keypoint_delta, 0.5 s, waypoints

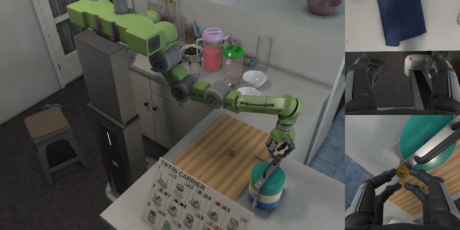R 397 1049 930, 0 100 0, -99 0 -16, 23, tips 18 -19 146, 18 20 146, -18 12 144, -18 -11 144. L -161 1102 1852, 0 100 0, 75 0 -66, 126, tips 18 74 147, 18 -74 147, -18 -74 147, -18 74 147. Base. Camera 1253, -3 66 75, 100 5 0

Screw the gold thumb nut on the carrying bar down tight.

R518500490472499470529499529t501513496i500483494m500491496r500509496 L500500500
